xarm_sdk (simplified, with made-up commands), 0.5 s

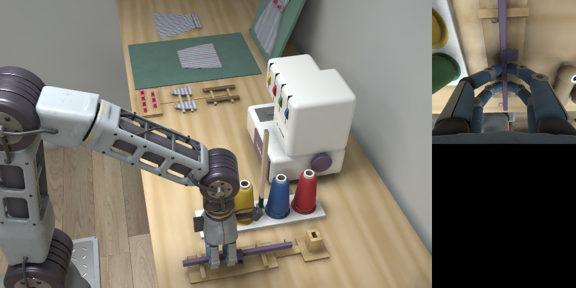R 703 -66 34, 1 0 -100, -1 -100 0, 3, tips 18 -8 145, 18 10 146, -18 10 145, -18 -8 145. Camera 560 -707 944, 16 73 -66, 98 -21 -1
arm.set_servo_cartesian([702.6, -65.8, 34.5, 180.0, -0.3, -0.4])
arm.set_gripper_position(17)
arm.move_thumb(18.4, -8.5, 145.1)
arm.move_index(18.4, 10.1, 145.7)
arm.move_middle(-18.4, 10.4, 145.2)
arm.move_ring(-18.4, -8.3, 145.3)

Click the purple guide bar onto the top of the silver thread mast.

arm.set_servo_cartesian([702.9, -65.7, 82.2, 180.0, -0.4, -0.4])
arm.set_gripper_position(0)
arm.move_thumb(18.4, 27.9, 117.4)
arm.move_index(18.4, -39.7, 101.0)
arm.move_middle(-18.4, -37.9, 103.2)
arm.move_ring(-18.4, 39.5, 101.6)
